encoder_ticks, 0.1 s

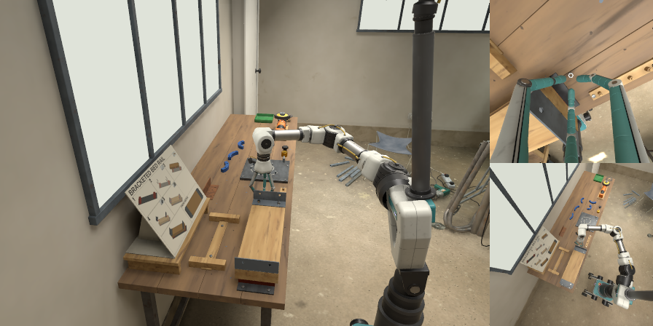R joints 112 63 -97 87 -85 94 -4, 589 -363 62, 0 0 -100, -89 -46 0, 25, tips 0 -19 200, 16 10 199, -17 10 200. Torso joints 209. Base. Camera 439 1012 907, 15 -89 -43, -99 -17 0
3326,2766,945,3035,1078,3115,2000,25,0,-19,200,16,10,199,-17,10,200,209,0,0,2048

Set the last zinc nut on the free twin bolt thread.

3316,2770,943,3040,1073,3102,2002,26,0,-18,200,16,9,200,-16,9,200,209,0,0,2048
